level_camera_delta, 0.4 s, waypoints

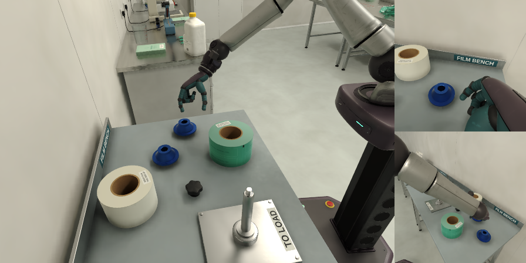R -46 475 792, 2 86 -52, -100 1 -3, 43, tips 15 7 124, 16 87 125, 6 44 75, -10 41 66, -22 39 60. Base. Camera 637, -4 59 80, 100 6 0

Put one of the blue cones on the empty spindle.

R454573576482501500499t500500500i500500500m500500500r500500500l500500500 B500500500
